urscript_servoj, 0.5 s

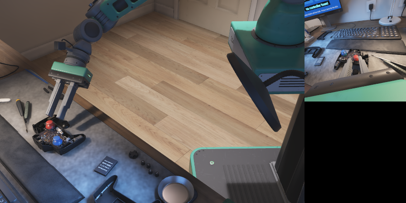R joints 10 64 29 40 -58 18 136, 708 166 58, 30 77 -56, 93 -37 0, 25. Torso joints 539. Camera 441 851 630, -1 -79 -61, -100 1 -1
servoj([0.1767, 1.1094, 0.5006, 0.7024, -1.0164, 0.3106, 2.3726])
rq_move(197)
set_torso([0.539])

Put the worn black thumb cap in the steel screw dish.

servoj([0.2101, 1.0765, 0.5951, 0.7755, -0.9951, 0.1860, 2.2819])
